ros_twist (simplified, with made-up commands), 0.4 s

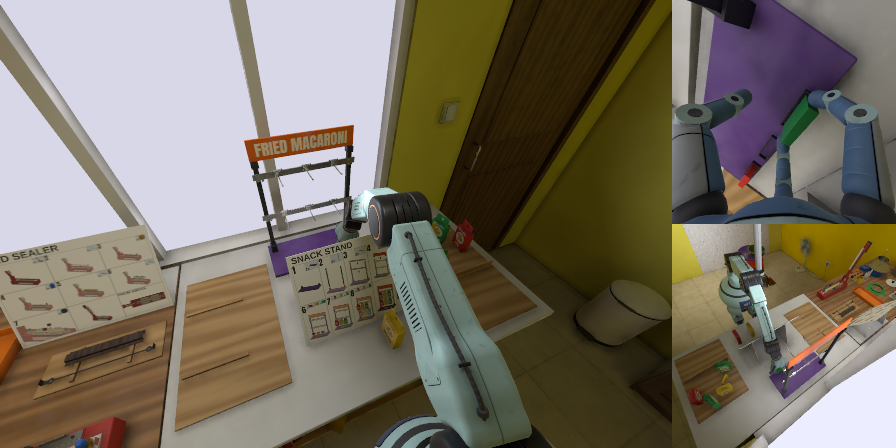R 711 -95 834, 33 8 -94, -94 0 -33, 71, tips 0 -49 147, 36 19 147, -37 20 147. Base. Camera 47 180 1578, 70 -26 -66, -35 -94 0

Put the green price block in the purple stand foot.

twist: {linear: {x: 0.007, y: 0.005, z: -0.012}, angular: {x: -0.13, y: 0.18, z: -0.03}}
gripper: {position: 0.056}
thumb: {thumb_x: 0.000, thumb_y: 0.000, thumb_z: 0.000}
index: {index_x: 0.000, index_y: 0.000, index_z: 0.000}
middle: {middle_x: 0.000, middle_y: 0.000, middle_z: 0.000}
cmd_vel: {linear: {x: 0.000, y: 0.000}, angular: {z: 0.000}}
